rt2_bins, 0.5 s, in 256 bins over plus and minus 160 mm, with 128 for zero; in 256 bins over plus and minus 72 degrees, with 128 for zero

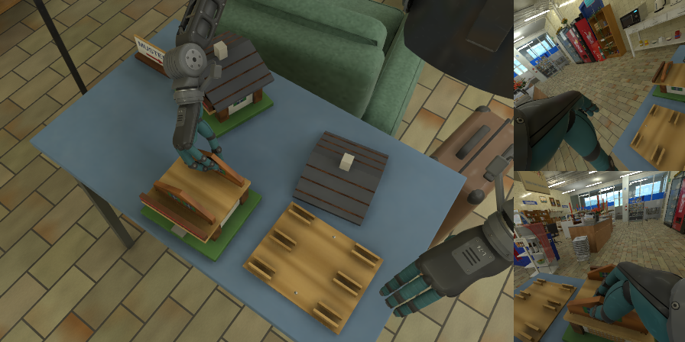R 520 -352 127, -2 65 -76, 100 5 1, 9, tips 16 33 125, 21 56 127, 3 57 125, -12 56 122. L 577 103 307, 3 -8 -100, -90 44 -6, 96, tips 15 12 123, 21 -106 124, 4 -106 125, -13 -107 122. Base. Camera 878 12 960, -41 -28 -87, -58 82 1

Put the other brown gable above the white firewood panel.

0 127 129 146 128 128 129 119 128 109 128 128 151 127 128 145 128 128 148 127 128 128 128 128 128 128 0 128 128 128 128 128 128 128 128 128 128 128 128 128 128 128
